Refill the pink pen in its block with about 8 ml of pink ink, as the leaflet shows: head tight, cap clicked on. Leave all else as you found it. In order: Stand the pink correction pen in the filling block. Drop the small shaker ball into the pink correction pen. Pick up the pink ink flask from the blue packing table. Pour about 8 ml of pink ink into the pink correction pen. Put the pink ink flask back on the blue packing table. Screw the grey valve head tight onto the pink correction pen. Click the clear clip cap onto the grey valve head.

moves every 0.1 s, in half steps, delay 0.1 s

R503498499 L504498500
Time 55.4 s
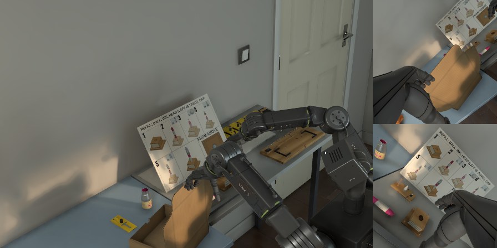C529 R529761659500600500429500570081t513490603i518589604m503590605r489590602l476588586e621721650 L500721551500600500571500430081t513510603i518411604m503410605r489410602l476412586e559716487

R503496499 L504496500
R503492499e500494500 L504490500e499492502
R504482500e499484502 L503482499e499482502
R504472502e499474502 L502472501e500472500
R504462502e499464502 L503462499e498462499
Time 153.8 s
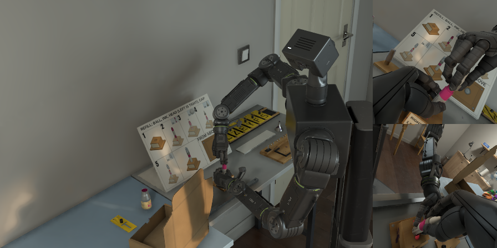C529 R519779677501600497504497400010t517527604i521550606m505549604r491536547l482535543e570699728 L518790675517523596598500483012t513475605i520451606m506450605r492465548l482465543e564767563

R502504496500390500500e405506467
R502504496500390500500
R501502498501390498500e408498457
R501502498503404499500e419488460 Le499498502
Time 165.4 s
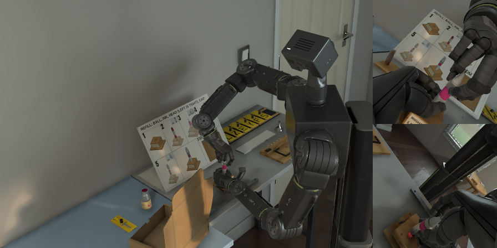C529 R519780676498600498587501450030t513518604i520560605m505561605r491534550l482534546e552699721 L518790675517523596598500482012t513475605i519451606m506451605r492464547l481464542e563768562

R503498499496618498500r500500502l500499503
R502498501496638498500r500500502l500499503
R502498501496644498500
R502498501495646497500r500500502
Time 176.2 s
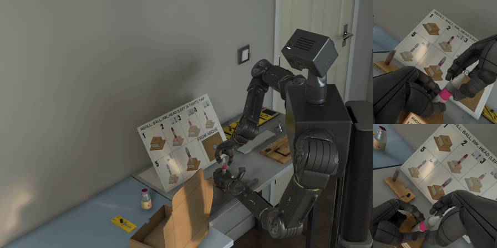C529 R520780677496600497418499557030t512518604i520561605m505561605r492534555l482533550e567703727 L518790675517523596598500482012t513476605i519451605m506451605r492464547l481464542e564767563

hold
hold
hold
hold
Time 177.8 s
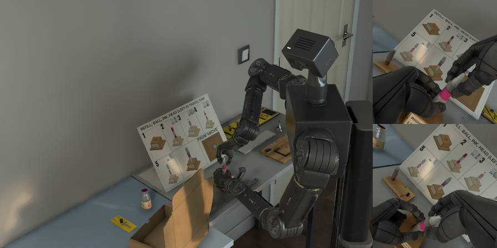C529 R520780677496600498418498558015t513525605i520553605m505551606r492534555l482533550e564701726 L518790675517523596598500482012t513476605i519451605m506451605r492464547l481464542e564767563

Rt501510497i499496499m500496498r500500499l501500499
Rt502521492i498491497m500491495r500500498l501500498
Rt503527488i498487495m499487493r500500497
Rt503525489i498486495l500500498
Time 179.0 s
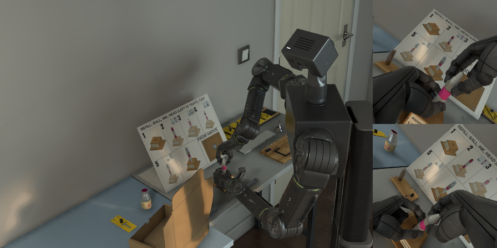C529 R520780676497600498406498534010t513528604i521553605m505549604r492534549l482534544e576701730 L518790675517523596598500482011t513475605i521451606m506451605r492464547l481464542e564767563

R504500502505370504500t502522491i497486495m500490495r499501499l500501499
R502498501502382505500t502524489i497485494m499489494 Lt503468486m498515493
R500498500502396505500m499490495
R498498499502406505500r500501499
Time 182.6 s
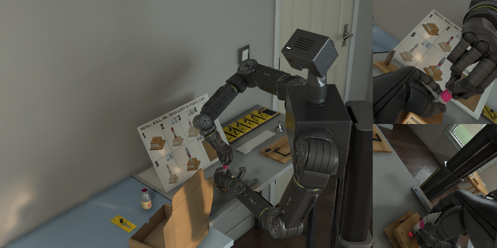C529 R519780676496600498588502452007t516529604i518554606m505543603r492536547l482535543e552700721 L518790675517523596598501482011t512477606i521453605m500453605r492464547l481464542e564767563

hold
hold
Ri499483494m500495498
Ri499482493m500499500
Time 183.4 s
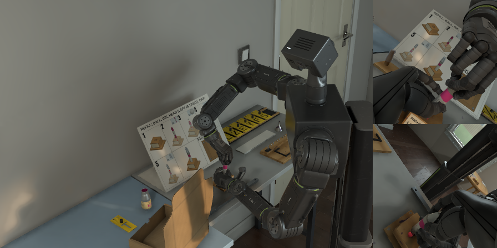C529 R519780676496600498588502452004t516530604i520555606m505539601r492536547l482535543e552700721 L518790675517523596598501482011t512477606i521453605m500453605r492464547l481464542e564767563

hold
hold
L501500498
hold
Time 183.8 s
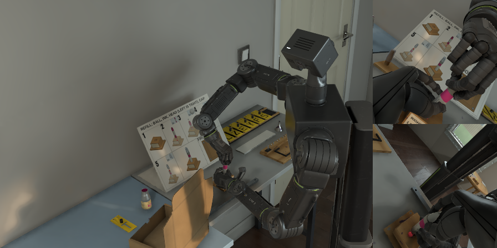C529 R519780676496600498588502452004t516530604i520555606m505539601r492536547l482535543e552700721 L518790675517523596598500482011t512477606i521453605m500452605r492464547l481464542e564767563

Ri497481493m500501502
hold
hold
hold
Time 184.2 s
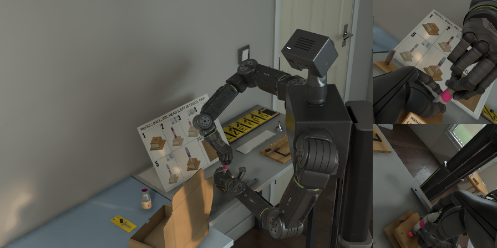C529 R519780676496600498588502452004t516530604i519555606m505539602r492536547l482535543e552700721 L518790675517523596598500482011t512477606i521453605m500453605r492464547l481464542e564767563

hold
hold
Rt500526488m500496497
hold
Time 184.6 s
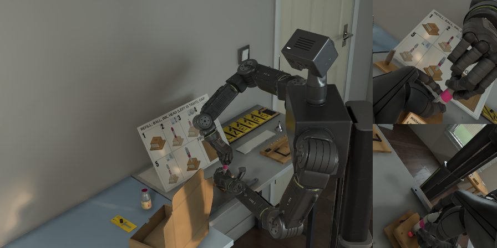C529 R519780676496600498588502452004t516530604i519555606m505539602r492536547l482535543e552700721 L518790675517523596598500482011t512477606i521453605m500453605r492464547l481464542e564767563

hold
hold
hold
hold
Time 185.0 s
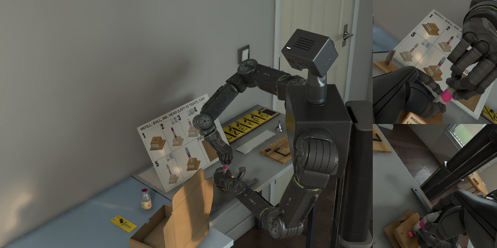C529 R519780676496600498588502452003t516530604i519555606m505536599r492536547l482535543e552700721 L518790675517523596598500482011t512477606i521453605m500452605r492464547l481464542e564767563

Rm500501501
hold
hold
hold
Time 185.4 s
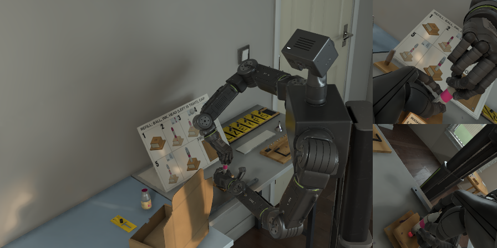C529 R519780676496600498588502452002t516531604i519555606m504535598r492536547l482535543e552700721 L518790675517523596598500482011t512477606i521453605m500453605r492464547l481464542e564767563

hold
hold
hold
hold
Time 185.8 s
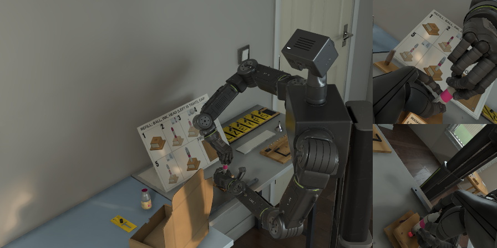C529 R519780676496600498588502452002t516531604i519555606m504535599r492536547l482535543e552700721 L518790675517523596598500482011t512477606i521453605m500453605r492464547l481464542e564767563

Rt501524489i498482494 Li496513494
Rt500511496i500492498m500501501 Lt503471489i497510496m504511495r500500501l500501501
R501498498503502499500t500499500i501500500m500501500 Lt502487495i499499499m504501498l501503502
R499498497504502495500t500499500i500501500 Lt501502498i501489500m503490500r500502504l501502506
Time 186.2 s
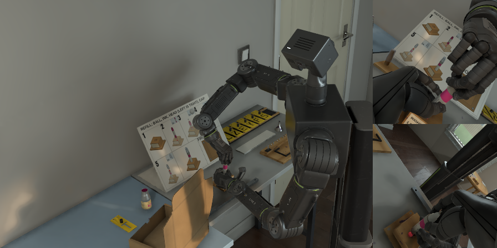C529 R519780676496600498588502452003t516530604i519556606m504535599r492536547l482535543e552700721 L518790675517523596598500482012t512477606i519453605m503452605r492464547l481465543e564767563

R495498496505502494500t499499500i499501500m500502501e477494487 Lt500505499i501488500m501487501r500502507l501501506
R494498495505500494500t499499500i499502500m500503501 Lt500507500i501488500m501488501
R492498494505500494500t499497500i500504500m501505501e476484486 Li500495500m501494500
R494496495505502494500t499491500i501508499m501516504r500500503l500499503e477486487 Lt500501500m500499500r500500502l500500501
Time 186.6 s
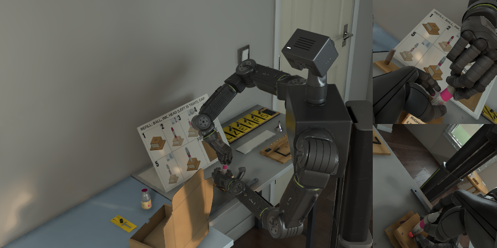C529 R519780676499600500587501451008t516528604i518559606m504537599r492536547l482535543e549699719 L518790675517522596598500482030t512482604i520440605m505439605r492466554l482467549e564767563

R495486496504508495500t498486500i501511499m501527505r500499503
R499476497503518499500t498483500i501514499m500524505r500498506l501498505
R501462498500530500500t498486500m500520502r500499503l500500503
R503452499500538500500i500504500m500511501r500500503l500500502
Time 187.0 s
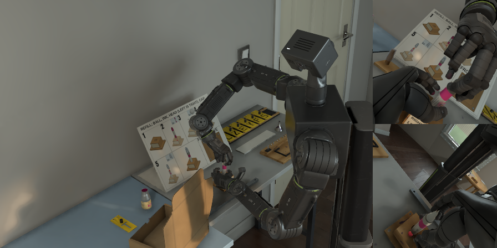C529 R518777676502600502583500445048t513510604i520574605m505566605r492534552l482533547e549697720 L518790675517522596598500482030t513482604i520439605m505439605r492466555l482467550e563768562

R501448498500544500500i500499500r500500502l500500501
R497450496500548500500i500497500l500500501
R488462492500548500500i500498500r500500502
R481474489499548502500l500500501
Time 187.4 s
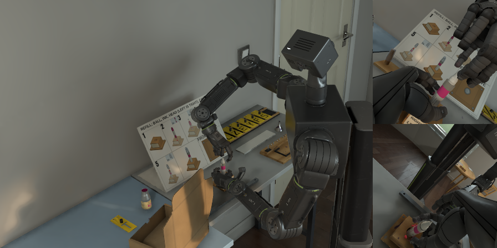C529 R517770676502600502569500428054t512506604i520573605m505572605r492534554l482534549e556695723 L518790675517522596598500482030t513482604i520439605m505439605r492466555l482467550e563768562

R473486487499548502500r500500501
R467494485499548502500l501499501
R466500484499548502500
R464502483500548500500
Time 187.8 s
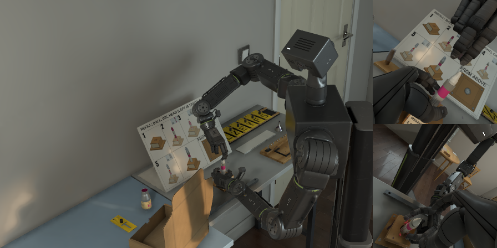C529 R513768674502600501548500412054t512506604i520573605m505572605r492534555l482533550e558695724 L518790675517522596598500482030t513482604i520439605m505439605r492466555l482467550e563768562

R464502483499550502500
R464502483499550502500
R464504483499548502500e498496499
R462504482501548503500
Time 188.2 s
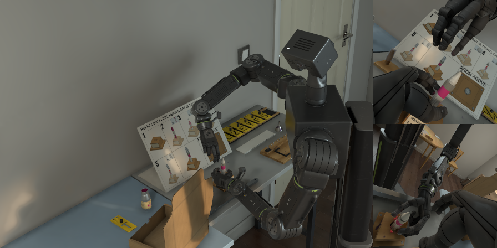C529 R506769672502600501519500402054t512506604i520573605m505572605r492534555l482533550e558695724 L518790675517522596598500482030t513482604i520439605m505439605r492466555l482467550e563768562

R460506481501548503500
R460508481501548503500
R458510480499548502500
R457512480499548502500
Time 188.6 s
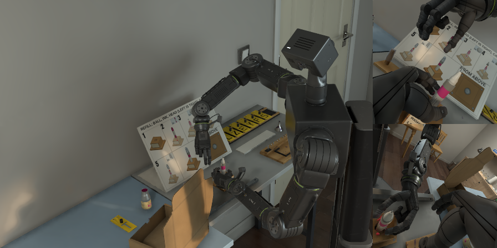C529 R500770669502600501496501400054t512506604i520573605m505572605r492534555l482533550e556695723 L518790675517522596598500482030t513482604i520439605m505439605r492466555l482467550e564767563

R455516479499548502500
R451520477501548503500
R447528477501548503500e465498481
R443534475501550503500e456494475
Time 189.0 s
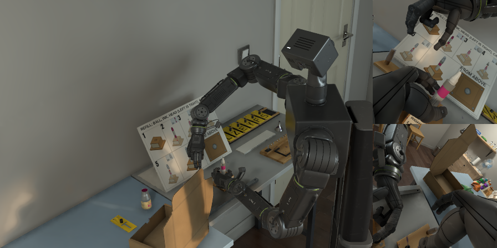C529 R492773666501600500470501405054t512506604i520573605m505572605r492534555l482533550e552695721 L518790675517522596598500482030t513482604i520439605m505439605r492466555l482467550e564767563

R439540474501550503500e447502466
R438542473500548504500e446512464
R444540474500540504500e455518468
R455532479500532504500e463520471
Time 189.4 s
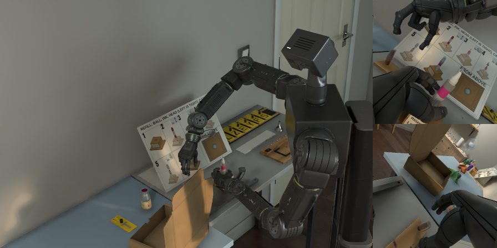C529 R482780663501600500445501416054t512506604i520573605m505572605r492534555l482533550e544696716 L518790675517522596598500482030t513482604i520439605m505439605r492466555l482467550e564767563

R472520485499522502500e474514479
Re487508490 Le501498503
hold
hold
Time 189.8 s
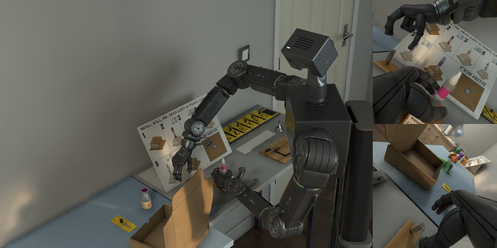C529 R477783660500600500436500423054t512506604i520573605m505572605r492534555l482533550e541698714 L518790675517522596598500482030t513482604i520439605m505439605r492466555l482467550e564767563

hold
hold
R502510496t500503500i500498500m500497500 L500498496t500497500i500502500m500502500
R500524496t500509500i500492500m500492500 L499496493t500495500i500504500m500505500
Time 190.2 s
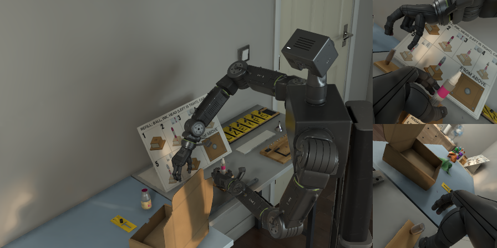C529 R477783660500600500436500424054t512506604i520572605m505572605r492534555l482533550e541698714 L518790675517522596598500482030t513482604i520439605m505439605r492466555l482467550e564767563

R500540496t500504500i500495500m500495500 Lt500495500i500504500
R500548496t500506500r500500499 Lt500496500i500504500m500505500
R501548498t500501500i500498500m500498500r500499500 Lt500496500i500504500m500505500
R502542496t500504500i500495500m500495500 Li500504500m500505500
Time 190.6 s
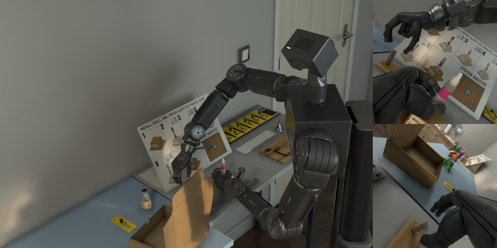C529 R477790660500600500436500423041t513513604i520567605m505566605r492534555l482533550e540703712 L518790675517523596598500482018t513476604i520445605m505446605r492466555l482467550e563767562

R501534498t500504500i500495500 Lt500497500i500504500m500505500
R504526497t500504500i500496500m500497500 Lt500501500i500504500m501500500
Rt500506499i500497499m500498499r500501499 Li500505500m500499500
R504506497t500501500i500499500m500499500r500501500 Lt500495499i500501500m500503499
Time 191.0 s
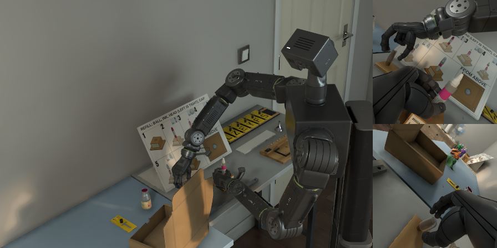C529 R477795660500600500436500423032t513517604i520561605m505561605r492533555l482533550e539706711 L518790675517523596598500482016t513476605i520448605m505448606r492466555l482467550e563767562

Rt500504500i500497500m500498500 Lt501487497i499503499m500507498r500500498l500500499
Rt501509498i500494499m500495499r500500498l500500498 Lt502480494i499506497m500509496l501500498
Rt500499500i500501500m500501500r500499500l500500501 Li499508496r500500497
Rm500502501r500500501l500500501 Lt502482494i498509497m499509496l501500498
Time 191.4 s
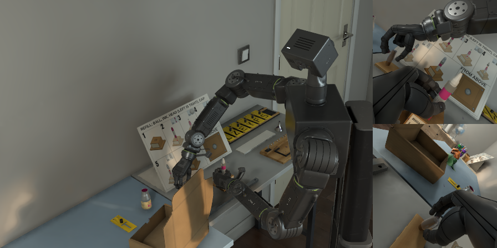C529 R477796660500600500436500423021t513524603i520557605m505558604r492534554l482533549e539707711 L518790675517522596598500482012t513473604i520449605m506450605r492466553l483467548e563767562

Rl500500501 Li498509497r500500498l500500498
Rt500501500i500498500m500498500 Lr500500498l500500498
Rt500505500i500495500m500495500 Lr500500498l500500498
Rm500495500
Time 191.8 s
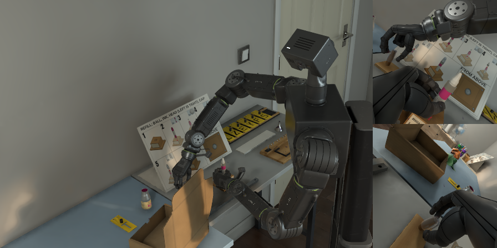C529 R477796660500600500436500423025t513521604i520558605m505558605r492534556l482533550e539707711 L518790675517522596598500482012t513474605i520449605m505450605r492466551l482467546e563767562

Ri500495500m500495500 Lr500500498l500500498
Rt500503500i500495500m500495500
Rt500503500i500495500m500495500
Rt500503500i500495500m500495500 Lr500499498l500499499
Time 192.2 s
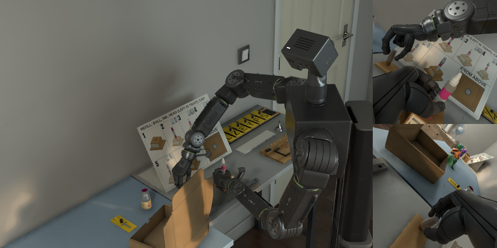C529 R477796660500600500436500423016t513525604i520553605m505553605r492534556l482533550e539707711 L518790675517522596598500482012t513474605i520449605m505450605r492466549l482467544e563767562

Rt500503500i500495500m500495500
Rt500499500i500500499m500495500
Ri500501500m500494500
Rt500505499i499496499m500498499 Lr499499499l500499499
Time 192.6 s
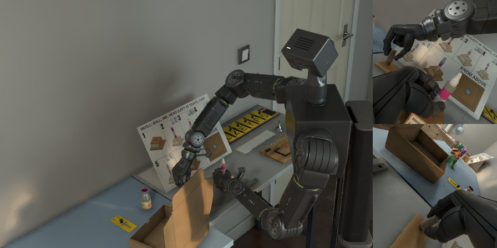C529 R477796660500600500436500423012t512524605i520550605m505547606r492534556l482533550e539707711 L518790675517522596598500482012t513474605i520449605m505450605r492465547l482466543e563767562

Rt501516496i499491498m499495497r500500498l500500498
Rt502518494i499491497m499495496l501500498
R501486498t502518494i498491497m499493496r500500497l501500498
R501470498t503518493i498489496l501500498
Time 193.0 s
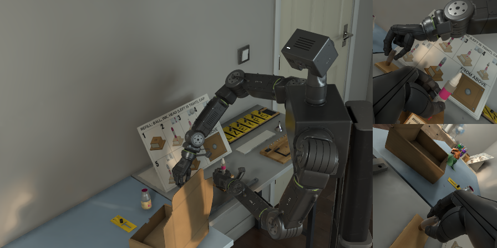C529 R477796660500600500436500423008t512527604i521549606m505546605r492534554l482533549e539706711 L518790675517522596598500482012t513474605i520449605m505450605r491465547l482465542e563767562

R504446497m500492496r500500498e504460511
R507426499502502501500t503518493i497488495r500500498l500500498e507446514
R517404501502508501500t503519493i496487495m500491495r500500498l500500498e525440527
R528388506500516500500t503522491i496486494m499490494r500500498e551452542
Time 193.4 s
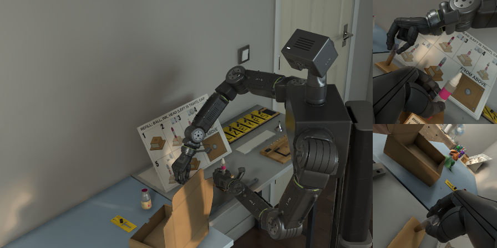C529 R477787660500600500435500424007t513528604i521550606m505546605r492534551l483533546e541699714 L518790675517522596598500482012t513474605i520449605m505450605r491465547l482465542e563767562

R542380513500524500500t503524490i497484494m499489494r500500498l500500498e572460554
R555380519500528500500r500500498e585462553
R576398527500534500500i497484493l500501499
R593418533500536500500
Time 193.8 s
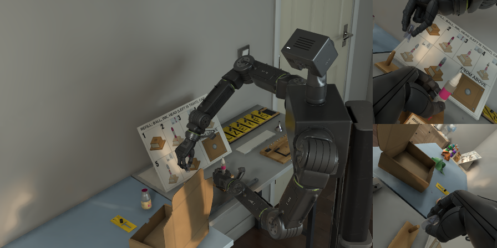C529 R483769663499600500426499432007t512528604i520550606m503545605r492534549l482533544e554692722 L518790675517522596598500482012t513474605i520449605m505450605r491465547l482465542e563767562

R610448538501540498500r499501499l500501499
R621472544499540497500
R626490546499540497500
R627498544498538499500
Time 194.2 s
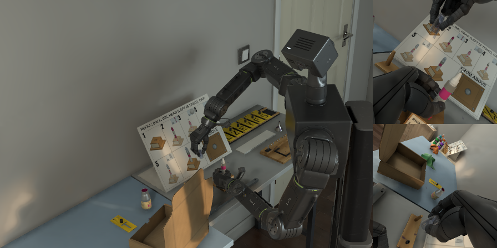C529 R503761670499600500412499452007t513528604i518550606m503544604r491534548l482534543e576694730 L518790675517522596598500482012t513474605i520449605m505450605r491465547l482465542e563767562

R605504536500530500500t501524490i499483493m501492495r500501499l500501499
R578508526501522498500
R546508515
R522506506501506498500
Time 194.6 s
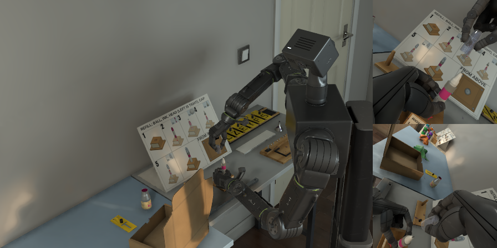C529 R516761675499600500407499464007t512528604i518550606m504545605r491535547l482535542e593697731 L518790675517522596598500482012t513474605i520449605m505450605r491465547l482465542e563767562

hold
hold
hold
hold
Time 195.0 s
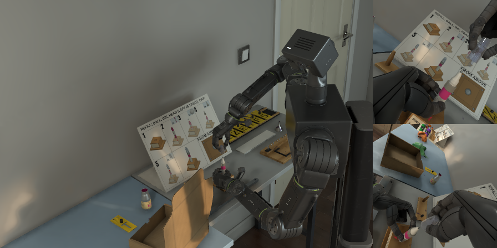C529 R517762676500600500406500466007t511529604i519550606m504546605r491535547l482535542e594698731 L518790675517522596598500482012t513474605i520449605m505450605r491465547l482465542e563767562

R504498497
hold
hold
hold
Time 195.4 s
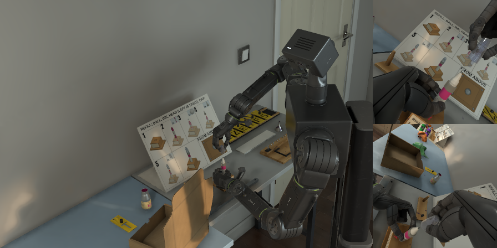C529 R517762676500600500406500466007t511529604i519550606m504546605r491535547l482535542e594698731 L518790675517522596598500482012t513474605i520449605m505450605r491465547l482465542e563767562

hold
hold
hold
R504508497505500503500
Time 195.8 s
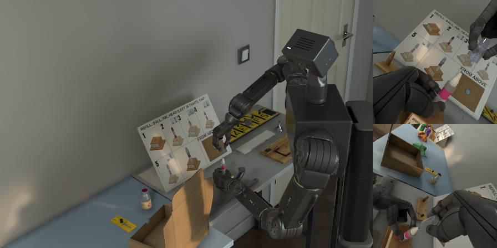C529 R517762676500600500406500466007t511529604i519550606m504546605r491535547l482535542e594698731 L518790675517522596598500482012t513474605i520449605m505450605r491465547l482465542e563767562

R505518494508500506500
R505528494508500506500
R504534495
R504536497
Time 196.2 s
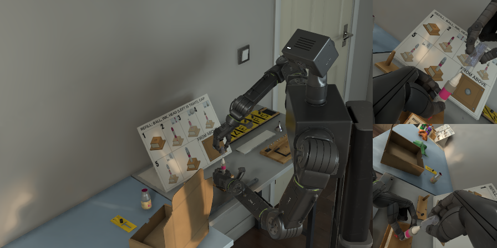C529 R518766676497600503406498466007t511529604i519550606m504546605r491535547l482535542e592698731 L518790675517522596598500482012t513474605i520449605m505450605r491465547l482465542e563767562

R503536499
R503532499
R503530499
R503526499t503522490i498482492r500501500
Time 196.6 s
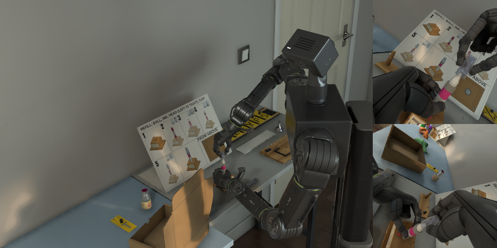C529 R518771676497600504406498466007t511529604i519550606m504546605r491535547l482535542e590698731 L518790675517523596598500482012t513474605i520449605m505450605r491465547l482465542e563767562

R503522499
R503520499
R504522502t503524490i500484493m500492497
R504524502
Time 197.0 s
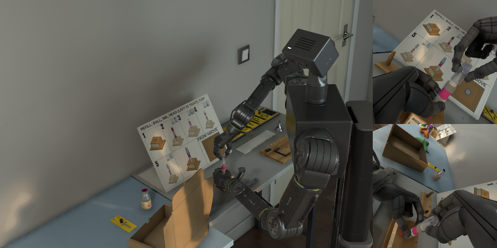C529 R518773676496600504406498466008t511526604i518548605m504544603r492536547l482535542e588698731 L518790675517522596598500482012t513473605i520448605m505450605r491465547l482465542e563767562

R503528504t504526489i499487495m500491496
R500522500i496488495m500489493
R502520501
hold
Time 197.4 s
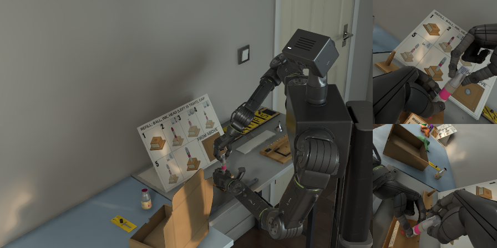C529 R518776676496600504406498466004t507529603i520548605m506544603r492536547l482535542e587698731 L518790674517522596598500482012t512474605i519449605m505450605r491465547l482465542e563767562

R502516501m498491496
hold
hold
hold
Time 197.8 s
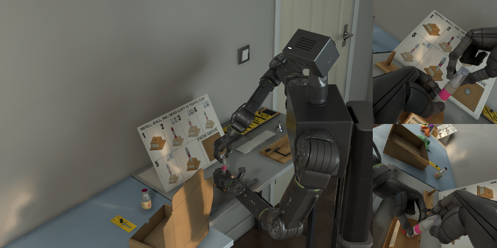C529 R518777676496600504406498466003t506531602i519548605m503544603r492536547l482535542e586698731 L518790674517522596598500482012t512474605i519449605m505450605r491465547l482465542e563767562

Rt511520492i498486494
hold
hold
Rt509520492i496485493m501493496
